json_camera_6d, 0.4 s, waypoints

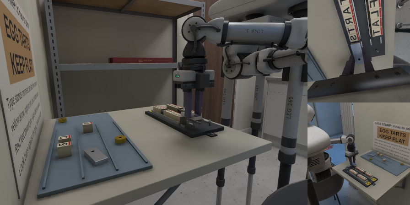R 113 29 526, 1 98 19, 88 -10 46, 25. Base. Camera 194, -2 -98 -20
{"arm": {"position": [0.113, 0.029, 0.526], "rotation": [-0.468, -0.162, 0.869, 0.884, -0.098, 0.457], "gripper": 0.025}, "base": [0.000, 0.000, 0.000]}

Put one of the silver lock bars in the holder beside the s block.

{"arm": {"position": [0.113, 0.032, 0.527], "rotation": [-0.457, -0.163, 0.875, 0.889, -0.101, 0.446], "gripper": 0.014}, "base": [0.000, 0.000, 0.000]}
